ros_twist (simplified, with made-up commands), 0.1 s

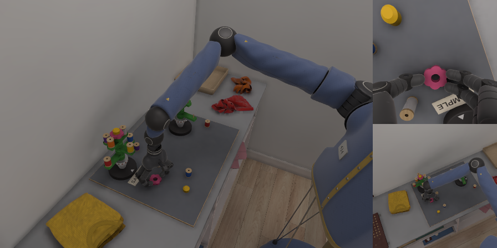R 820 -69 20, 1 1 -100, 72 70 1, 42, tips 0 -32 160, 15 32 162, -15 32 162. Base. Camera 595 651 987, 10 -75 -65, -98 -17 4

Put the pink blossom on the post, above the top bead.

twist: {linear: {x: 0.000, y: 0.000, z: 0.000}, angular: {x: 0.00, y: 0.00, z: 0.00}}
gripper: {position: 0.042}
thumb: {thumb_x: 0.000, thumb_y: -0.109, thumb_z: 0.033}
index: {index_x: 0.000, index_y: 0.100, index_z: 0.016}
middle: {middle_x: 0.000, middle_y: 0.099, middle_z: 0.016}
cmd_vel: {linear: {x: 0.000, y: 0.000}, angular: {z: 0.00}}
